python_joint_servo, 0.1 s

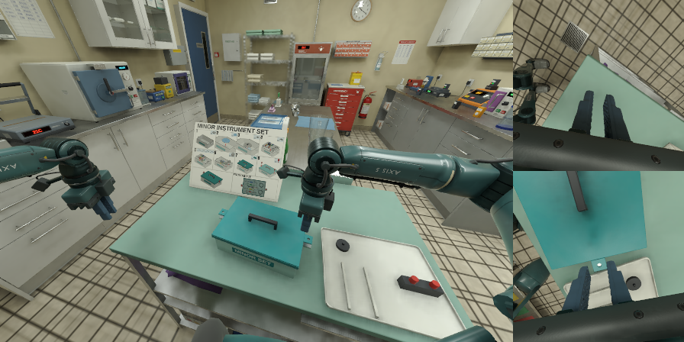R joints 87 57 -85 122 -91 92 9, 386 -218 141, 2 0 -100, 82 -57 1, 24. L joints 103 44 -115 70 -76 78 107, 562 337 123, 1 0 -100, 99 -11 1, 16. Torso joints 430. Base. Camera 116 -19 517, 81 -18 -56, -22 -98 0
right.servo_j([1.512, 1.002, -1.489, 2.123, -1.595, 1.607, 0.160])
right.gripper.move(0.024)
left.servo_j([1.796, 0.772, -2.013, 1.230, -1.324, 1.355, 1.860])
left.gripper.move(0.016)
torso.move(0.430)
base.move(0.000, 0.000, 0.000)

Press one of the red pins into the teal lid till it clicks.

right.servo_j([1.489, 1.177, -1.483, 2.217, -1.596, 1.602, 0.087])
